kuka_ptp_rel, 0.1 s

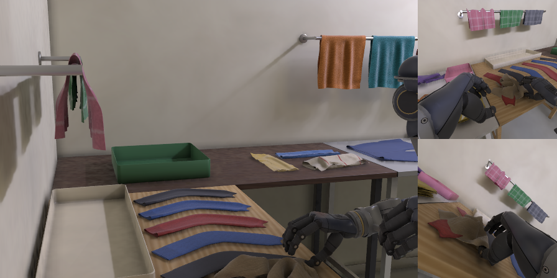R joints 63 -21 -88 96 -81 -27 61, 516 5 33, 71 0 -71, 71 0 71, 40, tips 15 19 124, 21 74 125, 4 75 125, -13 75 122, -27 77 109. L joints 79 33 -54 117 71 -80 10, 445 223 156, 14 -59 -80, -97 8 -24, 32, tips 15 -23 124, 21 -70 125, 4 -70 125, -13 -71 121, -28 -73 110. Torso joints 474. Base. Camera 942 850 468, -25 -95 -19, -97 26 0

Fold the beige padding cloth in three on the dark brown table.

L: GRIP(32.1)
